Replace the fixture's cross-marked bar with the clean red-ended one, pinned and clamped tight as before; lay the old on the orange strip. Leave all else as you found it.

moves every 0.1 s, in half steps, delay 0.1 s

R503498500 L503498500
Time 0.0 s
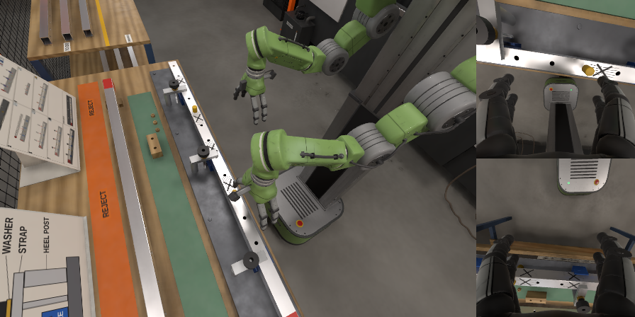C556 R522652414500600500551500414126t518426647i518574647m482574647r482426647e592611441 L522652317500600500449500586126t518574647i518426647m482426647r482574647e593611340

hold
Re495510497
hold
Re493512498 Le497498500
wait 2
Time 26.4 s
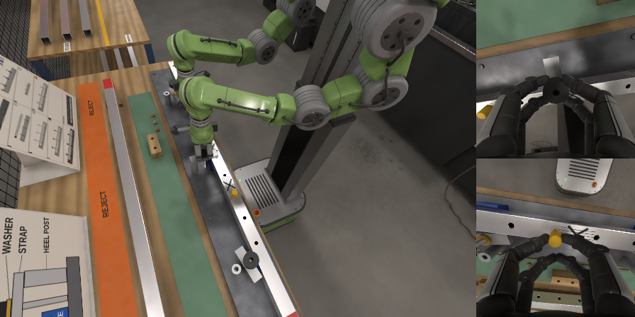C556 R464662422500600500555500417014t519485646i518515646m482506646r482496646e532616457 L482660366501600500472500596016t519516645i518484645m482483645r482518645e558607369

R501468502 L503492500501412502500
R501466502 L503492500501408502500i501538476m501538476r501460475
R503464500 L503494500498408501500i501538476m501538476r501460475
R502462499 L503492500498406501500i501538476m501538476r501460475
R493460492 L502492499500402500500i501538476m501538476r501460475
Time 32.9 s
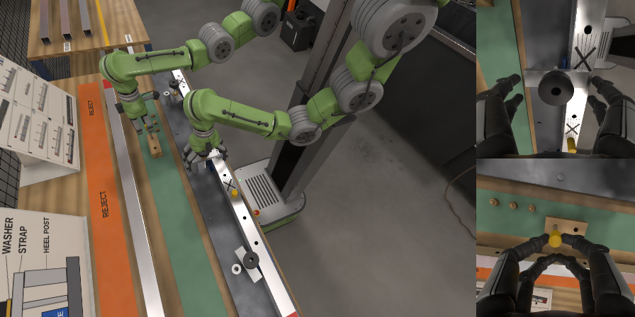C556 R424666393500600500556500417014t519485646i518515646m482506646r482496646e490601432 L484667362500600500592500540112t518564647i518436647m482436647r482564647e558625368

R503508500
R503508500
R501508502
R501510502
R503510500
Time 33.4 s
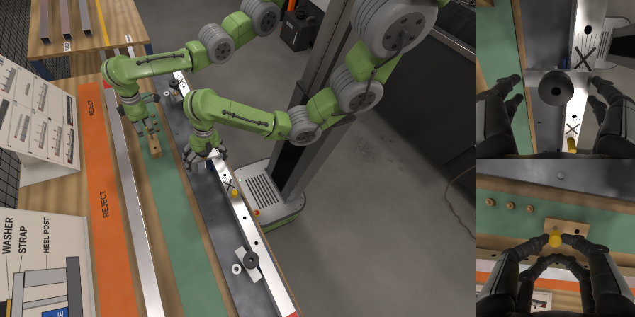C556 R424669393500600500556500417014t519485646i518515646m482506646r482496646e490602432 L484667362500600500592500540112t518564647i518436647m482436647r482564647e558625368

R503508500
R504510502
R504510502
R501510502
R501508502
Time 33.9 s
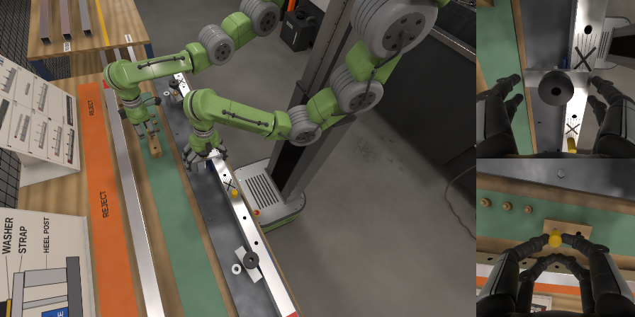C556 R424672393500600500556500417014t519485646i518515646m482506646r482496646e490603432 L484667362500600500592500540112t518564647i518436647m482436647r482564647e558625368

R501506502
R503502500
hold
hold
Ri500482493m500483491r500517491 Lt500498500i500501500
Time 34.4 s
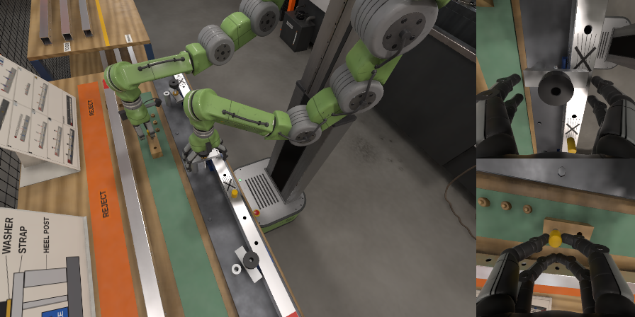C556 R424673393500600500556500417014t519485646i518515646m482506646r482496646e490603432 L484667362500600500592500540112t518564647i518436647m482436647r482564647e558625368

Rt500506497i500491497m500492496r500509496 L501502502t500492500i500506500m500506500r500494500
R501498502t500499500i500500501m500500501r500500501 L501504502t500487500i500512500m500512500r500488500
Ri500501500m500501500r500499500 Li500512500m500512500r500488500
Rt500499500i500502500m500501500r500498500 Lt500497500i500512500m500512500r500488500
R503498500t500498500i500502499m500502499r500498499 Lt500506500i500499500m500512500r500488500
Rt500497500i500503500m500503500r500497500 Lt500503500i500503500m500501500r500499500
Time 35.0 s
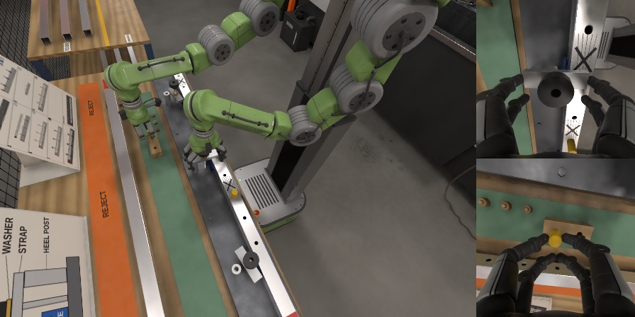C556 R424673393500600500556500417018t519483646i518517647m482508646r482494646e490603432 L484667362500600500592500540096t518556646i518444646m482449647r482551647e558625368

Rt500493500i500507500m500512500r500488500 Lt500496501i500508501m500503500r500497500
R503494500t500495500i500505500m500512500r500486500 Lt500491501i500515501m500507500r500493500
R503476500t500498500i500502500m500510500 Lt500491501i500516501m500511500r500489500
R503454500t500501500 L503498500500502500500t500490501i500522500m500515499r500486499
R504434502e501492502 L500498500500516500500t500485500i500522499r500489499
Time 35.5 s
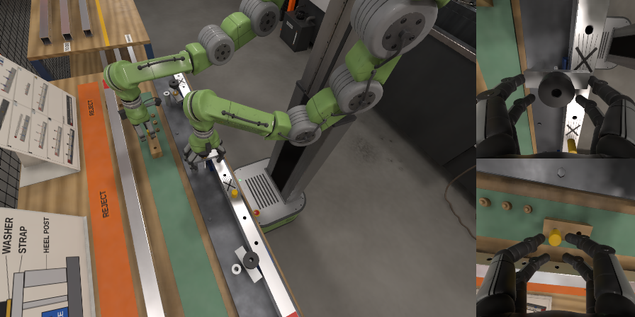C556 R424671393500600500556500417030t519477646i518523646m482520646r482481646e490603432 L483667362500600500592500540095t518557647i518446647m482459647r482541647e558625368

R509426508500494500500t500497500i500504500m500505500r500495500e505492503 L499498498500534500500e494500500
R535448525500470500500t500491500i500509500m500510500r500490500 L497498500500546500500
R564478545500444500500t500487500i500513500m500513500r500486500 L494498500500554500500
R588502561502424499500 L493498501500560500500
R597510569502414499500 L494498502500564500500
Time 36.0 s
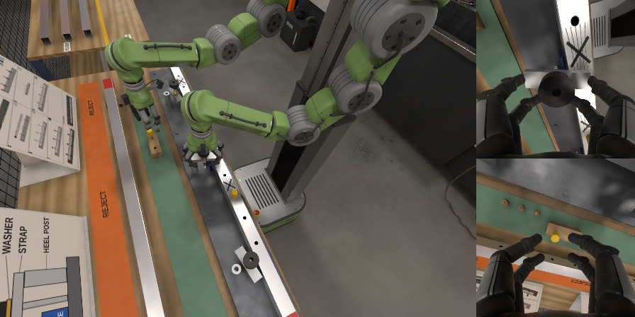C556 R431658398499600499573500431045t519469646i518530647m482530646r482470646e498605437 L482667362500600500600500509094t518557646i518446646m482470646r482530646e557624368

R601516574502410499500 L493498504500568500500
R603516572502408499500 L493498504500570500500
R599516568504412499500 L493498504500568500500
R589516563504420499500 L494496505500566500500
R569512549503438497500e542514524 L494496505501564502500e496486501
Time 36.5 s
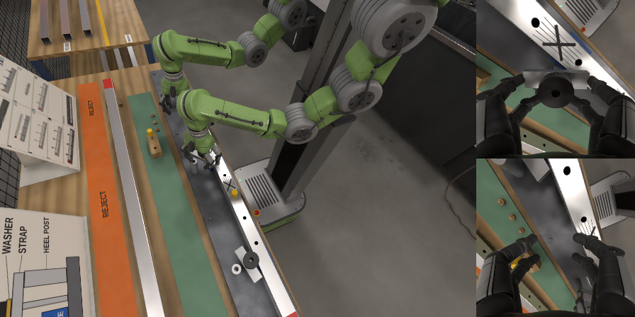C556 R457661417498600499600502506055t519464646i518535646m482535646r482464646e524617453 L479667363501600500585500448094t518556646i518445646m482470646r482530646e554622368

R550508533502456496500 L495498507501558502500
R529506518502476499500 L497498505500548500500
L498498504500540500500
L500504503500522500500
L500512500
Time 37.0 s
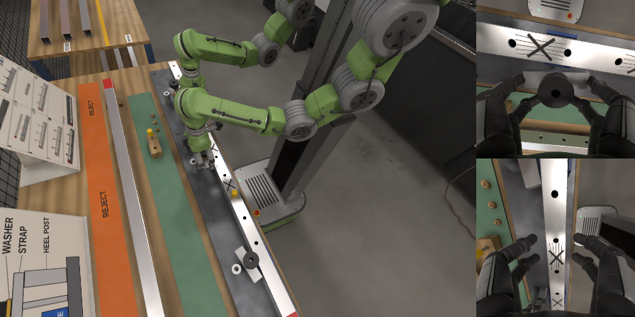C556 R468663424499600500592501540055t519464646i518535646m482535646r482464646e535620459 L478668364501600500549500413094t518556646i518445646m482470646r482530646e553620368

L502518499498492501500
L503518497500484500500
L504516499503484497500
L503512497503488495500
L502508499503494495500
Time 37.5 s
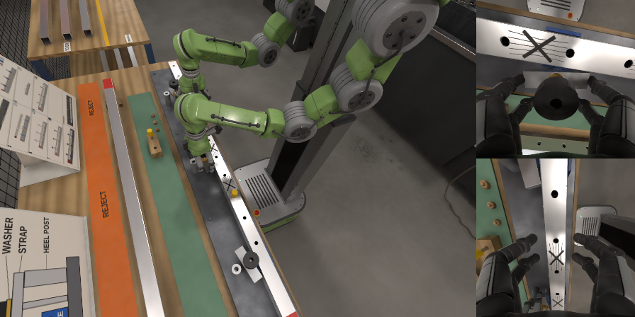C556 R468663424499600501592500540055t519464646i518535646m482535646r482464646e535620459 L478673364501600501554500416094t518556646i518445646m482470646r482530646e553621368

L502504499502498496500
L503502500
Lt500490501i500517500
Lt500497500i500506500
L503500500t500501500i500499500m500499500r500501500
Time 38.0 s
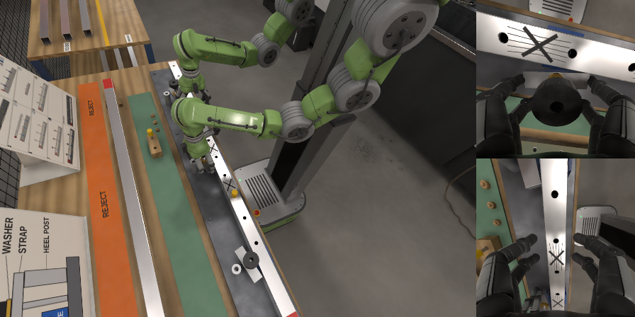C556 R468663424500600501592500540055t519464646i518535646m482535646r482464646e535620459 L478674364505600502556499417095t518556646i518445646m482470646r482530646e552621368

Lt500501500i500499500m500498500r500502500
L503500500t500502500i500499500m500497500r500503500
Lt500502500i500498500m500497500r500503500
Lt500504500i500495500m500492500r500508500
Lt500507500i500490501m500481501r500519501
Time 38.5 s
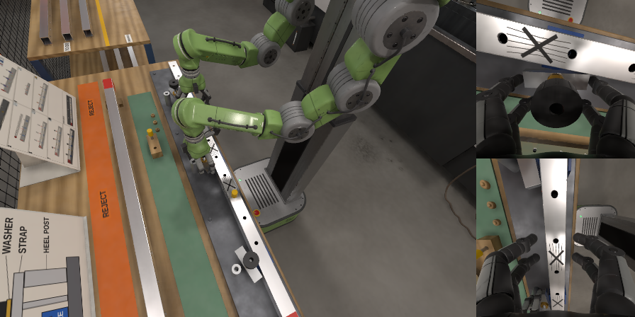C556 R468663424500600501592500540055t519464646i518535646m482535646r482464646e535620459 L478674364505600502556499417100t518559646i518443646m482467646r482532646e552621368

Lt500511500i500486501m500472501r500528501
Lt500507500i500491500m500477500r500523500
Lt500501500i500498500
Lt500495500i500503500
L503494500t500494500i500504500m500498500r500502500
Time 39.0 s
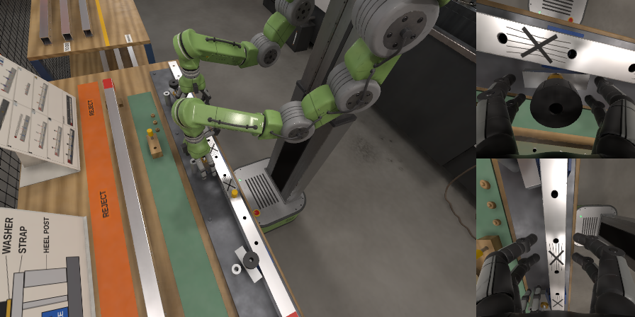C556 R468663424500600501592500540055t519464646i518535646m482535646r482464646e535620459 L478674364505600502556499417124t518569646i518429647m482439647r482561647e552621368

L501474502i500504500
L501448502500500503500i500504500
L503426500498500504500i500504500
L504414499498502504500
L511422491498514504500
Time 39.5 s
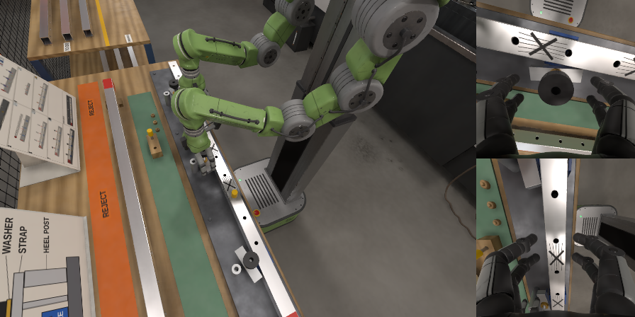C556 R468663424500600501592500540055t519464646i518535646m482535646r482464646e535620459 L478664364502600501556500417111t518563646i518436647m482437647r482563647e552619368

L523442477497530503500t500498500i500502500m500503500r500497500
L544474456498556501500t500492500i500507500m500508500r500492500
L561504436500578500500t500489500i500511500m500512500r500488500
L570518425500592497500t500490500i500511500m500512500r500488500
L573520423499596498500t500494500i500511500m500512500r500488500
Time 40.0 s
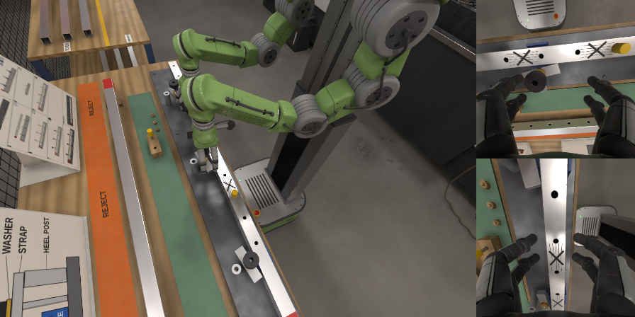C556 R468663424500600500592500540055t519464646i518535646m482535646r482464646e535620459 L486653355499600500520501402096t518556646i518443647m482444647r482556647e559614367

L572518424499594498500t500496500i500511500m500512500r500488500
R501498502 L566516432499586498500t500495500i500511500m500512500r500488500
L550514448499568498500t500493500i500512500m500512500r500488500
L535510464497548500500t500492500i500512500m500512500r500488500
L518504481497526500500t500492500i500512500m500512500r500488500
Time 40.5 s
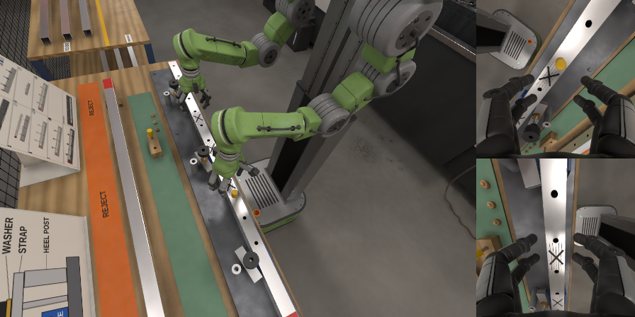C556 R468663424500600501592500540055t519464646i518535646m482535646r482464646e534620459 L504658336500600501443501418070t518546646i518460647m482462647r482538647e572611367

Lt500490500i500512500m500512500r500488500
L503500500t500488500i500511500m500505500r500495500
Lt500488500i500506500m500505500r500495500
Lt500488500i500504500m500503500r500497500
Lt500494498i500513496m500513496r500486496
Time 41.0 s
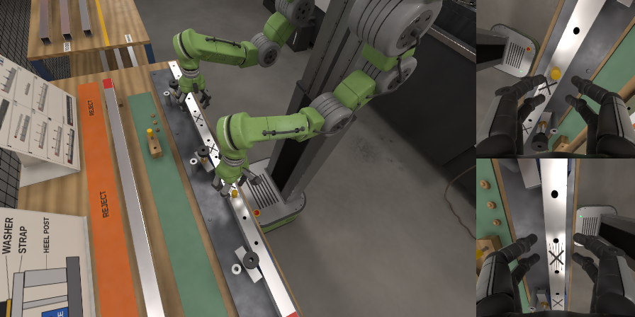C556 R468663424500600501592500540055t519464646i518535646m482535646r482464646e534620458 L506658333500600500434500425037t518530646i518476647m482475647r482525647e573611368

Lt500499500i500501500m500502500r500499500
Lt500497500i500504499m500504499r500496499
Lt500487497i500514495m500514495r500486495
Lt500500501i500496501m500497501r500503501
Lt500503501i500493502m500493502r500507502
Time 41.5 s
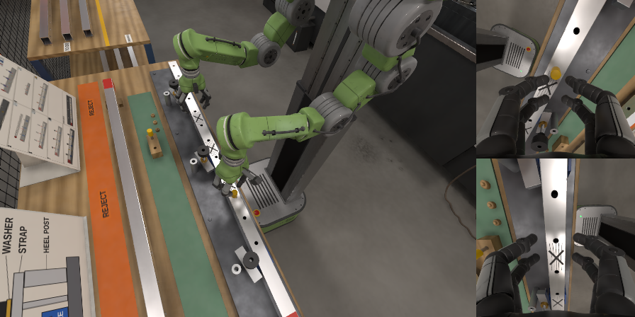C556 R468663424500600501592500540055t519464646i518535646m482535646r482464646e534620458 L506658333500600500434500425018t518519645i518485645m482485644r482515645e573611368

Lt500506502
L503500500
L503508500
L501516502
L501522502
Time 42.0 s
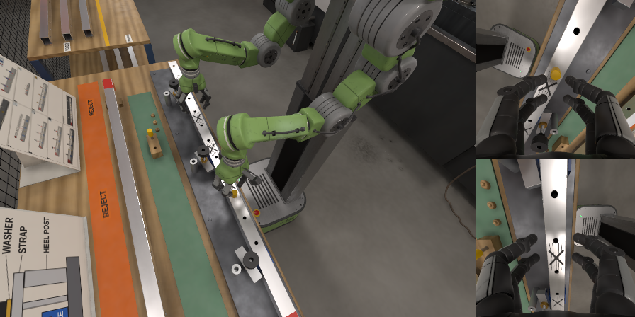C556 R468663424499600501592500540055t519464646i518535646m482535646r482464646e534620459 L506659333500600500434500425027t518522646i518479647m482478646r482522646e573611368

L503526500501500502500
L503524500
L503520500t500497500i500503500m500502500r500497500
L501512502t500495500i500505500m500504500r500495500
L501504502i500505500m500504500
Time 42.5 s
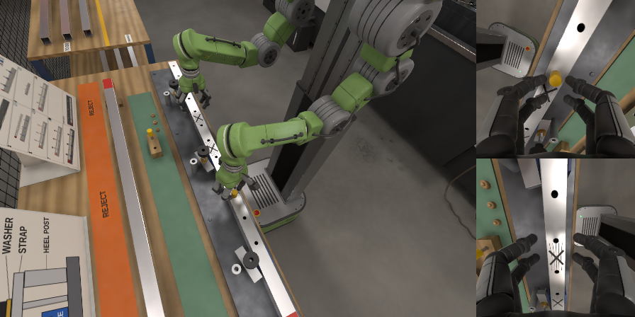C556 R468663424500600501592500540055t519464646i518535646m482535646r482464646e534620459 L506666333500600501434501425027t518522647i518479647m482478646r482521647e574614368

Lt500495500i500505500m500504500r500495500
Lt500495500i500505500m500504500r500495500
Lt501500500i500501500m500504500r500495500
Lt500501500m500504500r500495500
Lm500504500r500495500
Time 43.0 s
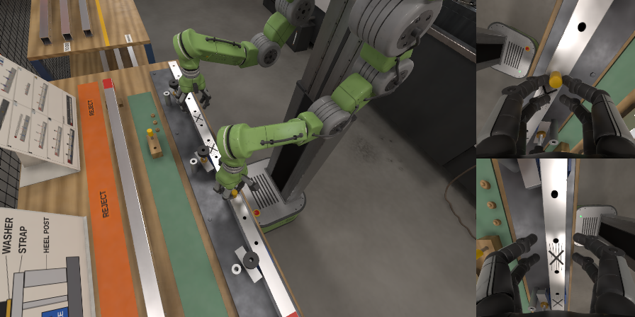C556 R468663424500600501592500540055t519464646i518535646m482535646r482464646e534620458 L506666333500600500434500425017t518516647i518483647m482484646r482514647e574614368

Lm500504500r500495500
Lm500505500r500495500
Lm500505500r500495500
Lm500505500r500496500
Lm500505500
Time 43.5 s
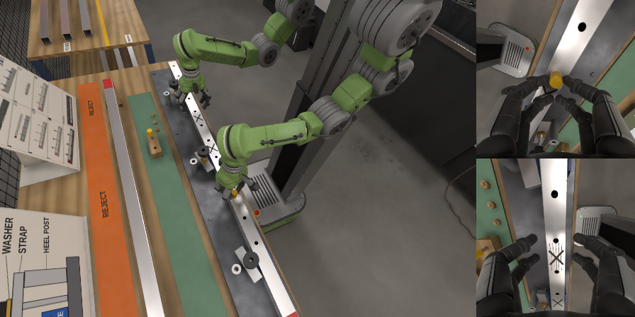C556 R468663424500600501592500540055t519464646i518535646m482535646r482464646e534620458 L506666333500600501434500425018t518517647i518483647m482491646r482507647e574614368

Lt500496499i500506498m500504498r500496498
Lt500491497i500513495m500510495r500488494
Lt500486495i500520492m500517491r500481490
Lt500486494i500521491m500518490r500481489
Lt500485494m500519490r500481490
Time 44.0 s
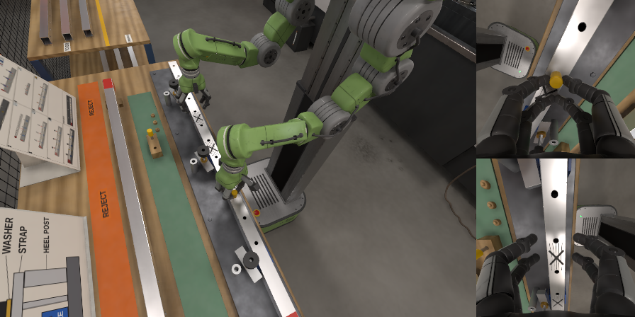C556 R468663424500600501592500540055t519464646i518535646m482535646r482464646e534620458 L506666333500600501434500425014t518516647i518485646m482493646r482504646e574614368

L501494502
L501488502r500481490
L501484502t500486494
L503480500
L503474500
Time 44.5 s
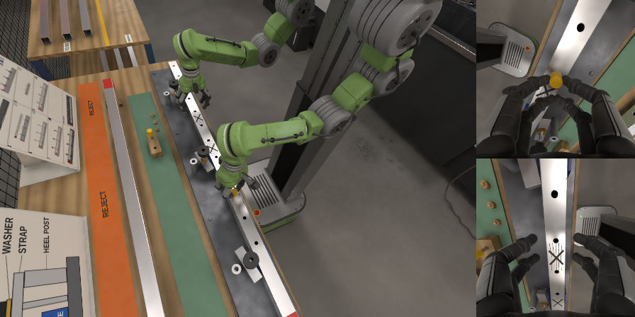C556 R468663424500600501592500540055t519464646i518535646m482535646r482464646e534620459 L506664333500600501434500425014t518515647i518485646m482494646r482504646e574614368

L501470502
L501470502
L501468502
L501464502
L500462503
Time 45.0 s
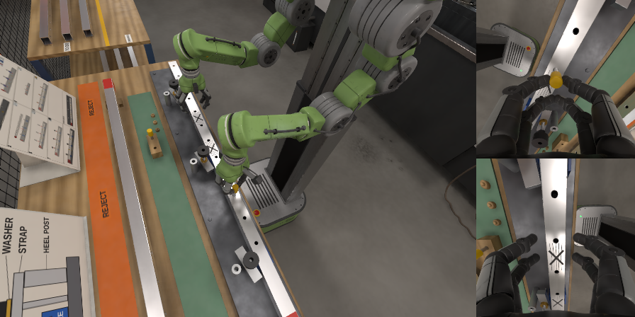C556 R468663424500600501592500540055t519464646i518535646m482535646r482464646e534620459 L506656333500600500434500425014t518515647i518485646m482494646r482504646e573611368

L493462504499494498500
L478462508499484498500
L445476519500466500500
L417492530500450500500
L398498536500440500500
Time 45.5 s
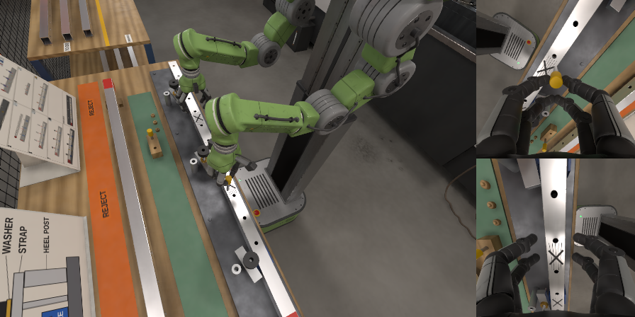C556 R468663424499600501592500540055t519464646i518535646m482535646r482464646e534620458 L497648336500600500449500414014t518515647i518485646m482494646r482504646e567607365

L391498537501436502500e413496486
L393498538500434503500
L396498543500434503500
L400498550500430503500
L402500559500428503500
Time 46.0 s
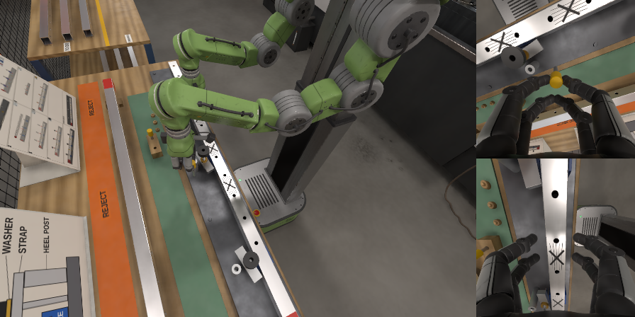C556 R468663424499600501592500540055t519464646i518535646m482535646r482464646e535620459 L468648347501600500507500400014t518515647i518485646m482494646r482504646e543606362

L406504566500426503500
L410504570500424503500
L413506573500424503500
L417510572501428504500
L424528569500442506500
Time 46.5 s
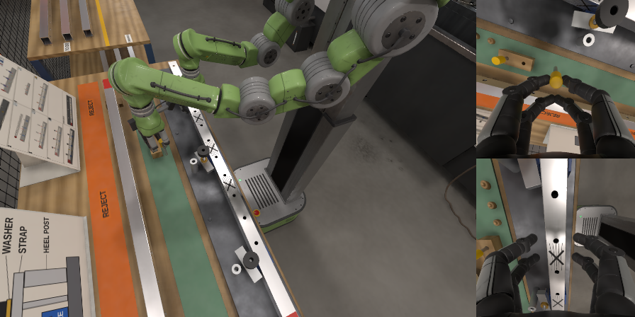C556 R468663424499600501592500540055t519464646i518535646m482535646r482464646e535620459 L443650365502600500570498428014t518515647i518485646m482494646r482504646e520602367

L435546559500460506500
L452552545501480504500
L467546529
L485528513
hold
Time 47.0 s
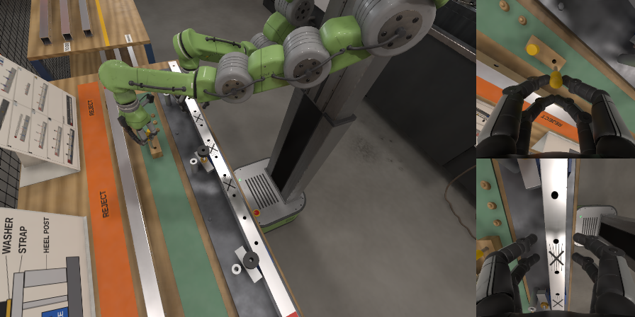C556 R468663425499600501592500540055t519464646i518535646m482535646r482464646e535620459 L428662378502600499585498448014t518515647i518485646m482494646r482504646e505590374

hold
hold
L503498500501498502500
hold
hold
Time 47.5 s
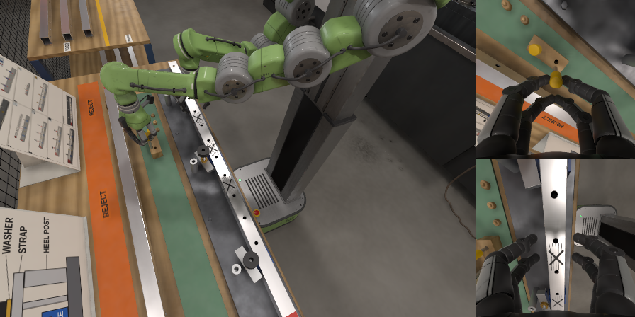C556 R468663424499600501592500540055t519464646i518535646m482535646r482464646e535620459 L428662378500600500586500448014t518515647i518485646m482494646r482504646e505590374

hold
L506500500
L508502503
L508504506
L509504508497500500500
L508504506
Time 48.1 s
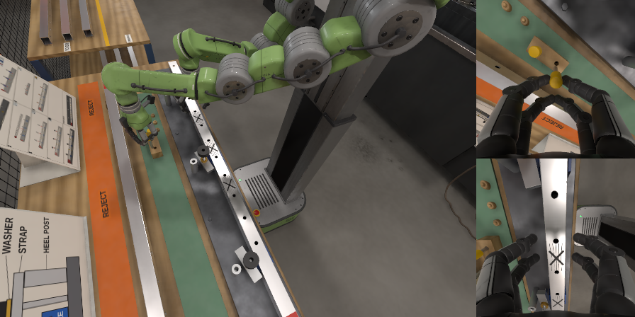C556 R468663424500600501592500540055t519464646i518535646m482535646r482464646e535620459 L429663379500600500586500449014t518515647i518485646m482494646r482504646e506591374

L508506506
L508506506
L507506505
L504508502
L504510499
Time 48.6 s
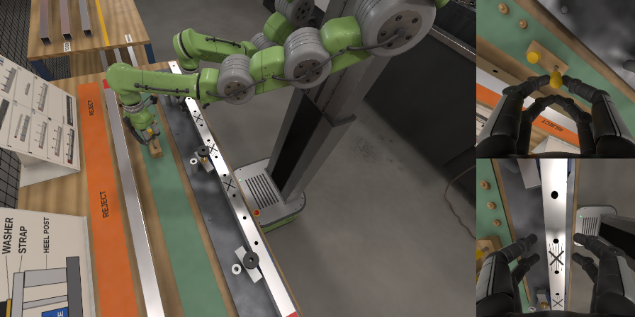C556 R468663425500600501592500540055t519464646i518535646m482535646r482464646e535620459 L430665381500600499586499449014t518515647i518485646m482494646r482504646e507592375

L502508499
L502508499
L504510499
L504510499
L503508500
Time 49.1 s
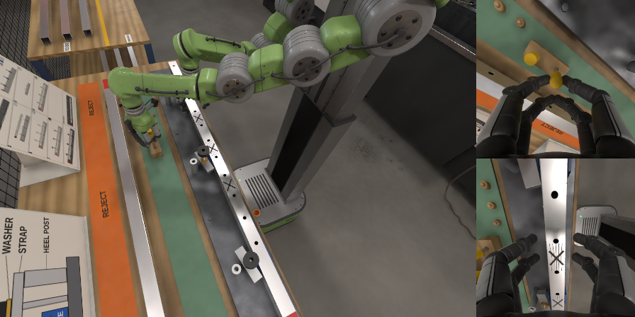C556 R468663424500600501592500540055t519464646i518535646m482535646r482464646e535620459 L430668381500600499586499449014t518515647i518485646m482494646r482504646e506591375

L504508499
L504508499
L504510499
L503508500
L503508500
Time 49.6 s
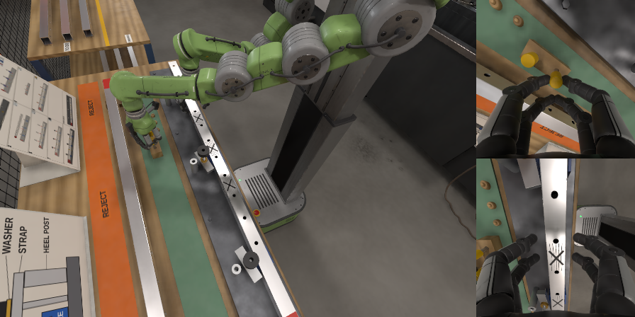C556 R468663424500600501592500540055t519464646i518535646m482535646r482464646e535620459 L430672381500600499586499449014t518515647i518485646m482494646r482504646e505590375

L504508499
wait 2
Lt500490496i500514495m500513494r500486493
Lt500497499i500504499m500504499r500496499
Lt500501500i500499500m500499500r500501500
Lt500501500i500499500m500499500r500501500
Lt500502500i500498500m500498500r500502500
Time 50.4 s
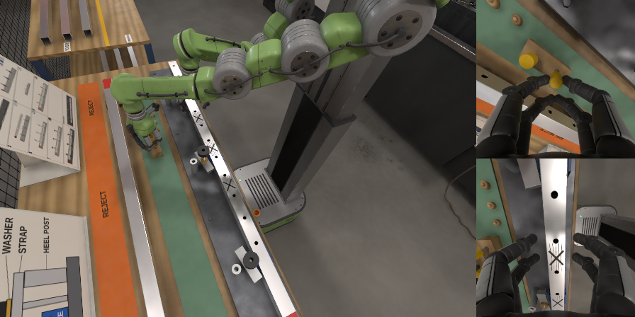C556 R468663424500600501592500540055t519464646i518535646m482535646r482464646e535620459 L430673381500600499586499448016t518516647i518484647m482492647r482505647e504589375

Lt500502500i500498500
Lt500506500i500494500m500492500r500508500
L503492500t500506500i500494500m500488500r500515500
L503474500t500503500i500496500m500489500
L504454499i500499500
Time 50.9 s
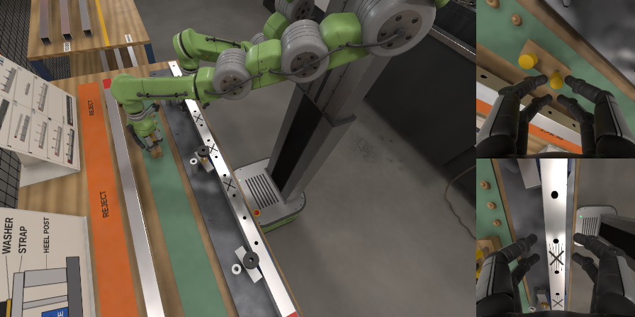C556 R468663424500600501592500540055t519464646i518535646m482535646r482464646e535620459 L430673381500600499586499448028t518522647i518479647m482485646r482513647e504589376

L506436498t500499500
L509428495499504498500t500501500i500498500m500496500r500504500
L528436481499522498500t500507500i500493500m500491500r500509500
L552452465500544497500t500513500i500487500m500486500r500514500
L579474447500564497500
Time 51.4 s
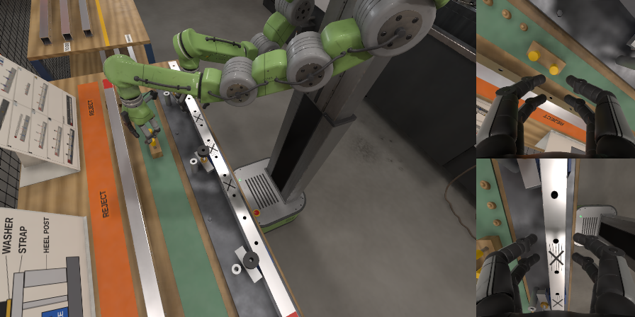C556 R468663425500600500592500540055t519464646i518535646m482535646r482464646e535620459 L432657379499600498582499443034t518525647i518475647m482476647r482524647e510596375

L594488434500578497500
L601496430499584496500
L601496430499586496500
L598496430499586496500
L598496430499586496500
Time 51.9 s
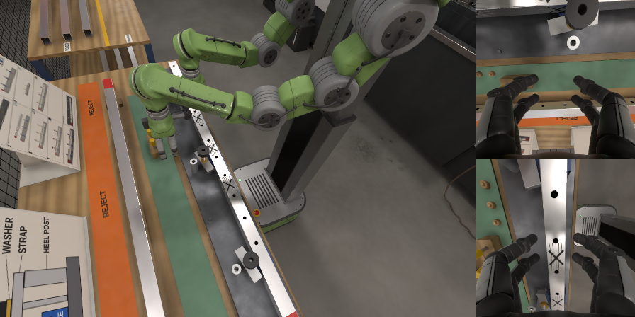C556 R468663424500600501592500540055t519464646i518535646m482535646r482464646e535620459 L455653363499600499525499403055t518536647i518465647m482465647r482536647e531610367

L601500433499586496500
L604506436499588496500
L604514446499586496500
L608524456499584496500
L604534467500580497500
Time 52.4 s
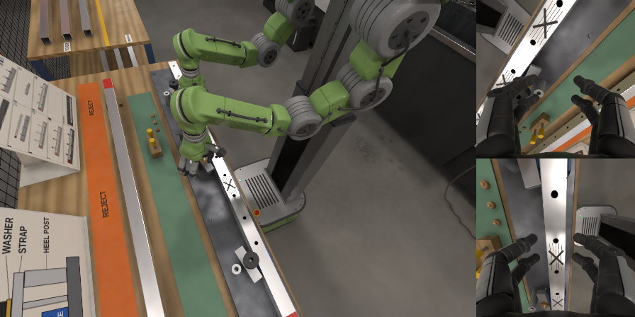C556 R468663424500600501592500540055t519464646i518535646m482535646r482464646e535620459 L482654346499600499448499415055t518536647i518464647m482464647r482536647e555613364

L597538477500572497500
L575532485500554497500
L552522492499536498500
L526510496499520498500
L510504499
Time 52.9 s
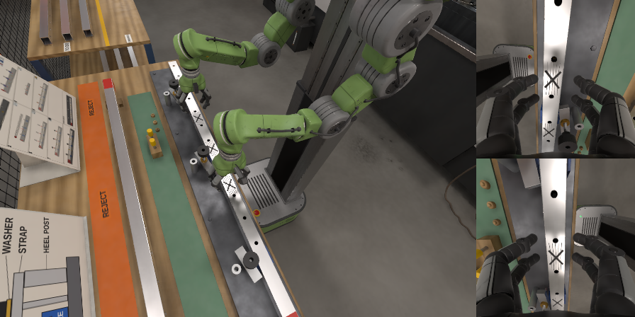C556 R468663424500600501592500540055t519464646i518535646m482535646r482464646e534620458 L504662340500600500410500457055t518536647i518464647m482464647r482536647e574614368

hold
hold
hold
hold
hold
R501514502 L501512502
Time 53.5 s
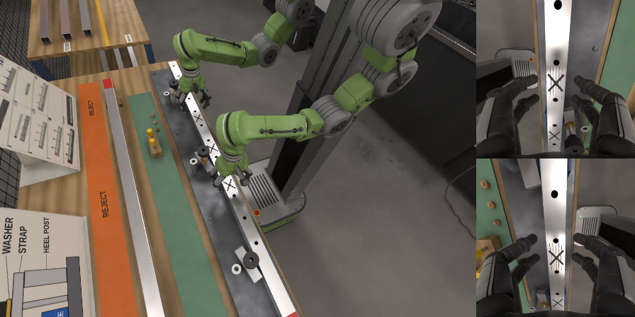C556 R468663424499600501592500540055t519464646i518535646m482535646r482464646e534620459 L505663339501600500408500460055t518536647i518464647m482464647r482536647e575614369

R501528502 L501528502
R501538502497500500500 L500540503501498502500
R501542502 L500542503
R500538503 L501540502
R501532502t500502500i500497500m500498500r500502500 L503532503t500497500i500503500m500503500r500497500
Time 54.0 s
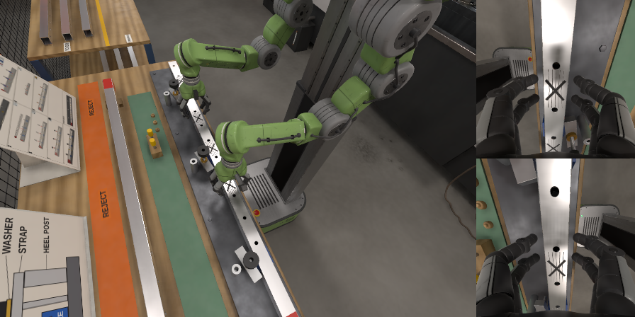C556 R468672424500600499592500540055t519464646i518535646m482535646r482464646e535622459 L505672340500600500409500459055t518536647i518464647m482464647r482536647e576617369

R503518500t500508500i500492500m500492500r500508500 L503518503t500491500i500509500m500508500r500491500
R503506500t500511500i500488500m500489500r500512500 L503506500t500488500i500512500m500512500r500488500
Rt500511500i500488500m500489500r500511500 Lt500487500i500513500m500512500r500488500
Rt500511500i500489500m500489500r500511500 L501500502t500494500i500507500m500511500r500489500
Rt500505498i500491497m500491497r500507498 L501500502t500493497i500509497m500509497r500491497
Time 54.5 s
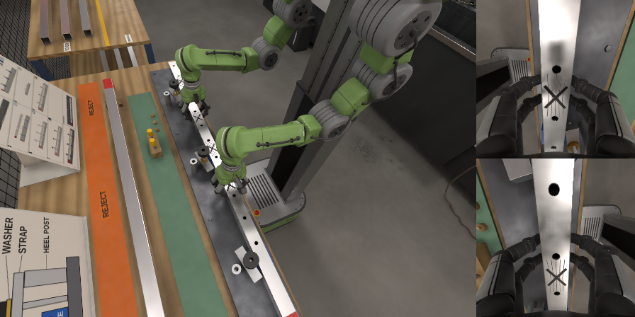C556 R468676425500600500592500540037t519474647i518527647m482527647r482474646e536623459 L505675340500600500409500459036t518526648i518474648m482473647r482526647e576619369

Rt500517493i500472488m500473489r500525490 Lt500480492i500528488m500527489r500473489
Rt500529486i500457477m500458478r500540479 Lt500468485i500543477m500542477r500458477
Rt500531485i500455475m500456476r500543476 Lt500465483i500546473m500545474r500454473
R500498500 Lt500466483i500545474r500455474
R500496500 L501496502
R501482502r500541477 L501482502
